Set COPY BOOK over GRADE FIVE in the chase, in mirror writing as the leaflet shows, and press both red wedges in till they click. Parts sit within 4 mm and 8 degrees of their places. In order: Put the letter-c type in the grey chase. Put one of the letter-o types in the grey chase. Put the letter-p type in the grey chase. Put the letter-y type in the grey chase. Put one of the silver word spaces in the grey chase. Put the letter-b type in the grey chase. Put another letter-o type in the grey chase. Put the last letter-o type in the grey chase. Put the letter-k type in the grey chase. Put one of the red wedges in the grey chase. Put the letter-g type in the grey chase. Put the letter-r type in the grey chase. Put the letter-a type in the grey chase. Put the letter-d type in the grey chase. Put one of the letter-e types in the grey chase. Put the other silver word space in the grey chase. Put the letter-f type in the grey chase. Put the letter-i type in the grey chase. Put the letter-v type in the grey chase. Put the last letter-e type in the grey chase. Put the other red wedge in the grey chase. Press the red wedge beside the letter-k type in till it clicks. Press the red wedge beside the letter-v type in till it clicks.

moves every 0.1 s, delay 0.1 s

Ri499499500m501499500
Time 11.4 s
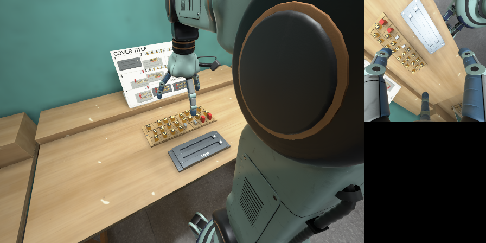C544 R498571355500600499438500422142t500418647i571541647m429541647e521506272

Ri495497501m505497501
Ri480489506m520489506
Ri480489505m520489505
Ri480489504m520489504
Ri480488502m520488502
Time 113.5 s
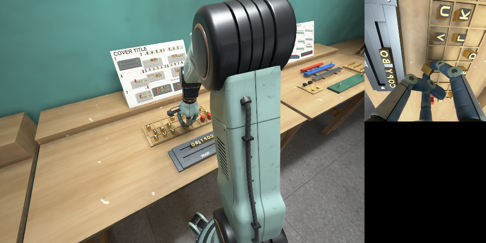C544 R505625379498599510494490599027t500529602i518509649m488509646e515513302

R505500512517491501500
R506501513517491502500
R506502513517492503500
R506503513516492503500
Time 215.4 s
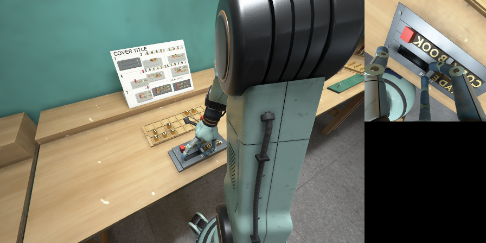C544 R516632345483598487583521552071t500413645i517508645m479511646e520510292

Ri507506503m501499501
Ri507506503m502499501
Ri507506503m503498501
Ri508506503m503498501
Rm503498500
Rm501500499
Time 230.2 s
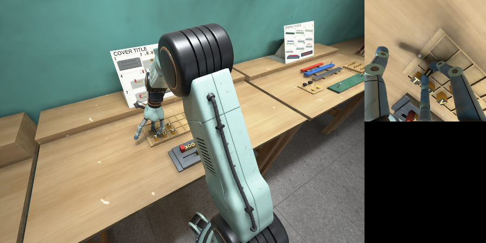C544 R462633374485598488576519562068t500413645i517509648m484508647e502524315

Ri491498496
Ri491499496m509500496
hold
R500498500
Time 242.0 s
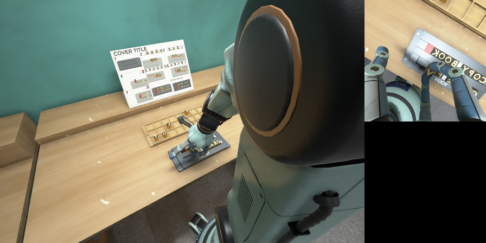C544 R507625339474596507586520547068t500413645i517510648m485509647e520506271

R500505499504498501500
R501510498508496503500
R501510498506497502500
R501507499
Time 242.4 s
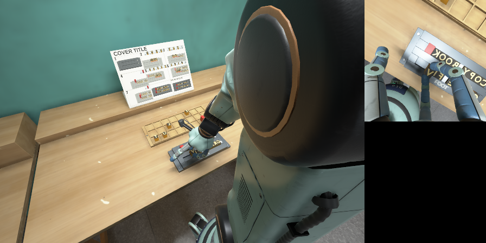C544 R507628339471595512584519551068t500413645i517510648m485509647e520506271

R500505500
R500503500
R500501500
hold
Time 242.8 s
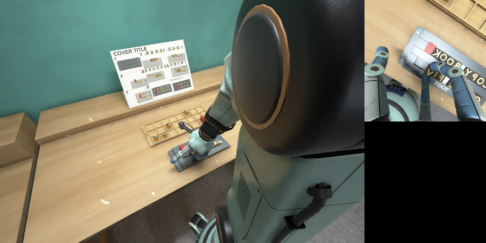C544 R507630339471595513584519551068t500413645i517510648m485509647e520506272

hold
R500494501
R499489502
R499492501
R500497500
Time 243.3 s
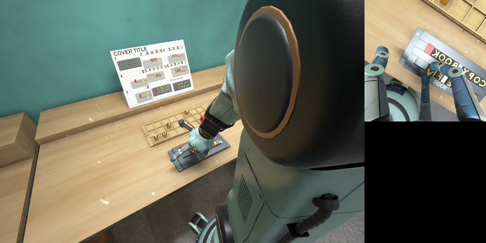C544 R507627340471595513584519551068t500413645i517510648m485509647e520506270

hold
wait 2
R499500502 B499501500
R498500505 B497502500
R498500507 B494504500
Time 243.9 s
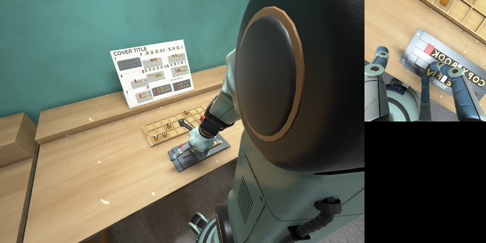C544 R507627340471595512584519551068t500413645i517510648m485509647e520506270

R498499509 B492506500
R497499511 B490507500
R496500512 B489508500
R496500514 B488508500
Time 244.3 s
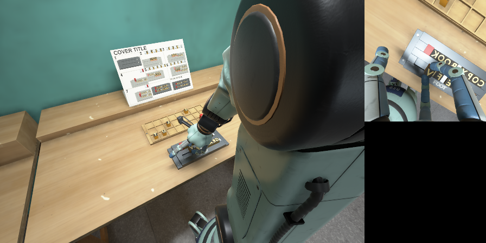C544 R505627345471595512584519551068t500413645i517510648m485509647e520507274

R496499514 B488508500
R496500513 B489508500
R496500512 B490508500
R496500512 B490507500
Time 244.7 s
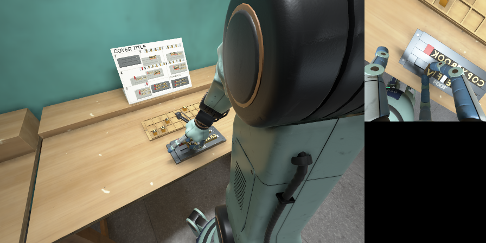C544 R504627350471595512584519551068t500413645i517510648m485509647e519507279

R498500509 B492506500
R499500507 B494504500
B497502500
R499500502
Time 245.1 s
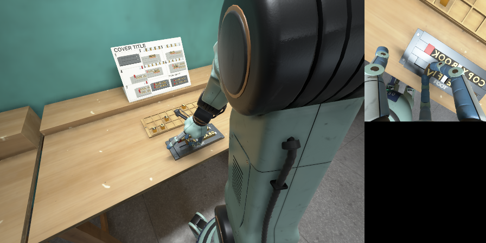C544 R502627354471595512584519551068t500413645i517510648m485509647e519508283

hold
hold
hold
R501502498
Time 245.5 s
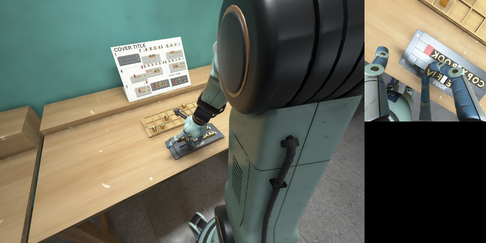C544 R502627354471595513584519551068t500413645i517510648m485509647e519508283

R501504498
R501506499
R500506500
R500505500
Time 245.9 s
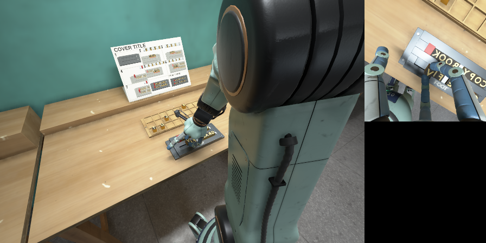C544 R503629354471595512584519551068t500413645i517510648m485509647e519508284

R500503499
R501501498
R502501497
R501501499496500498500
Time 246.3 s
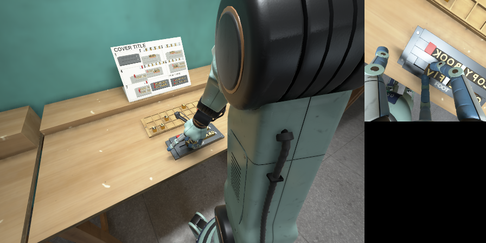C544 R503630353471595513584519551068t500413645i517510648m485509647e519508285

R499502502491500495500
R498504505488499494500
R499505506488500494500
R500504505492500495500
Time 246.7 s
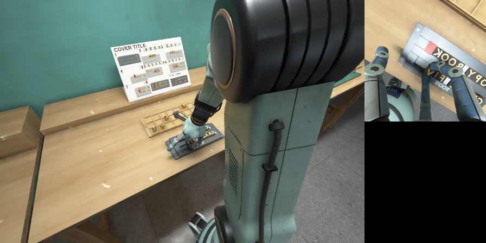C544 R503632354478597500585520549068t500413645i518510648m485510647e518510293

R501503502497500498500
hold
hold
hold
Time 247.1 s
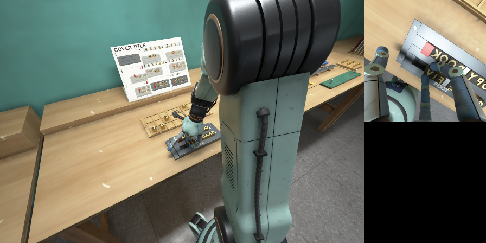C544 R503632355481598495585519548068t500413645i517510648m485509646e518511295

Ri504502500m496502499
hold
Ri503502499
Ri504503499m495503500
Ri505504500m498502501
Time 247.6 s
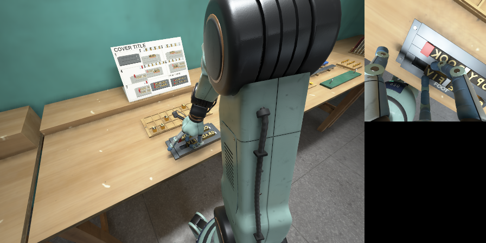C544 R503632355481598495585519548072t500413645i519511646m481511645e518511295

Ri506504502m499501501
Ri504502502
Ri501500501m501500501
Ri499498501m501499501
Ri498497501
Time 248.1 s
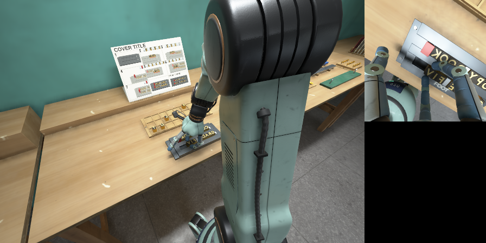C544 R503632355481598495585519548072t500413645i520512647m481511646e518511295

Ri497496500
Ri499498501m499501501
R499500500i501501500m498502501
R499492501m496504501
R500482505i502502500m495504501
